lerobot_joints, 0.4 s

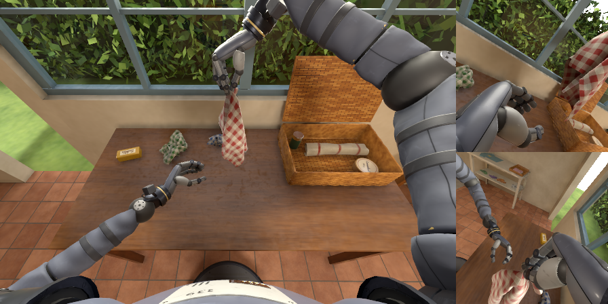R joints 99 19 -81 65 126 -82 -34, 548 2 533, -25 1 -97, 5 100 0, 0, tips 15 39 125, 25 47 125, 4 48 125, -12 48 122, -27 49 109. L joints -4 44 -34 111 -64 -2 172, 458 98 252, 24 -93 -27, -97 -23 -9, 33, tips 15 -23 124, 21 -71 125, 4 -71 125, -12 -72 122, -28 -74 110. Torso joints 894. Base. Head 0 52. Camera 126 1 798, 62 0 -79, 0 -100 0
{"right_j1.pos": 98.5, "right_j2.pos": 18.7, "right_j3.pos": -81.4, "right_j4.pos": 64.6, "right_j5.pos": 125.7, "right_j6.pos": -82.2, "right_j7.pos": -33.7, "right_grip.pos": 0, "right_thumb_x.pos": 14.9, "right_thumb_y.pos": 38.5, "right_thumb_z.pos": 124.5, "right_index_x.pos": 25.0, "right_index_y.pos": 46.9, "right_index_z.pos": 124.6, "right_middle_x.pos": 3.7, "right_middle_y.pos": 48.0, "right_middle_z.pos": 124.7, "right_ring_x.pos": -12.3, "right_ring_y.pos": 47.5, "right_ring_z.pos": 122.0, "right_little_x.pos": -27.1, "right_little_y.pos": 49.3, "right_little_z.pos": 109.4, "left_j1.pos": -4.3, "left_j2.pos": 43.5, "left_j3.pos": -34.3, "left_j4.pos": 111.0, "left_j5.pos": -63.6, "left_j6.pos": -1.6, "left_j7.pos": 172.2, "left_grip.pos": 35, "left_thumb_x.pos": 14.5, "left_thumb_y.pos": -22.6, "left_thumb_z.pos": 124.2, "left_index_x.pos": 21.1, "left_index_y.pos": -70.9, "left_index_z.pos": 125.0, "left_middle_x.pos": 3.9, "left_middle_y.pos": -71.1, "left_middle_z.pos": 125.1, "left_ring_x.pos": -12.1, "left_ring_y.pos": -72.1, "left_ring_z.pos": 121.5, "left_little_x.pos": -27.6, "left_little_y.pos": -74.1, "left_little_z.pos": 109.6, "t1.pos": 894.0, "forward.pos": 0.0, "left.pos": 0.0, "turn_left.pos": 0.0, "pan.pos": 0.1, "tilt.pos": 52.0}

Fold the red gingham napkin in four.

{"right_j1.pos": 98.5, "right_j2.pos": 18.7, "right_j3.pos": -81.4, "right_j4.pos": 64.6, "right_j5.pos": 125.7, "right_j6.pos": -82.2, "right_j7.pos": -33.8, "right_grip.pos": 0, "right_thumb_x.pos": 17.1, "right_thumb_y.pos": 59.0, "right_thumb_z.pos": 116.2, "right_index_x.pos": 19.7, "right_index_y.pos": 36.1, "right_index_z.pos": 119.3, "right_middle_x.pos": 4.7, "right_middle_y.pos": 43.3, "right_middle_z.pos": 122.1, "right_ring_x.pos": -12.3, "right_ring_y.pos": 47.4, "right_ring_z.pos": 121.9, "right_little_x.pos": -27.5, "right_little_y.pos": 49.7, "right_little_z.pos": 109.4, "left_j1.pos": -13.1, "left_j2.pos": 21.7, "left_j3.pos": -17.6, "left_j4.pos": 103.6, "left_j5.pos": -57.1, "left_j6.pos": 16.5, "left_j7.pos": 157.4, "left_grip.pos": 35, "left_thumb_x.pos": 14.6, "left_thumb_y.pos": -22.3, "left_thumb_z.pos": 124.2, "left_index_x.pos": 21.1, "left_index_y.pos": -71.1, "left_index_z.pos": 125.0, "left_middle_x.pos": 3.9, "left_middle_y.pos": -70.6, "left_middle_z.pos": 124.7, "left_ring_x.pos": -12.1, "left_ring_y.pos": -72.6, "left_ring_z.pos": 121.5, "left_little_x.pos": -27.6, "left_little_y.pos": -74.0, "left_little_z.pos": 109.6, "t1.pos": 894.3, "forward.pos": 0.0, "left.pos": 0.0, "turn_left.pos": 0.0, "pan.pos": 0.0, "tilt.pos": 52.0}
